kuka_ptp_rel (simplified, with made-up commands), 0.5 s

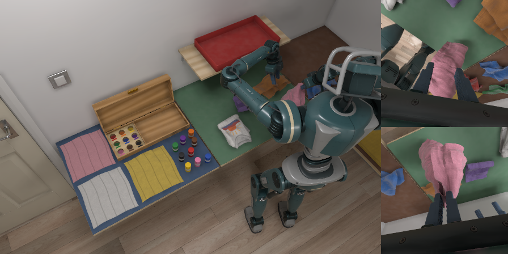R joints 84 31 -82 135 66 -96 87, 353 -55 307, 39 10 -91, -25 97 1, 9. L joints 89 32 -90 92 -70 84 107, 439 69 288, -24 -27 -93, 75 -67 0, 40. Torso joints 460. Base. Camera -598 735 1570, 53 -10 -84, -17 -99 2

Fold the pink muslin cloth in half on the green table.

R: PTP_REL {A1 1.91, A2 2.99, A3 2.31, A4 -0.32, A5 2.92, A6 -0.67, A7 -0.95}
R: GRIP(4.4)
L: PTP_REL {A1 -2.41, A2 7.86, A3 1.67, A4 3.62, A5 2.27, A6 -6.46, A7 9.24}
SET_torso({t1 4.9})
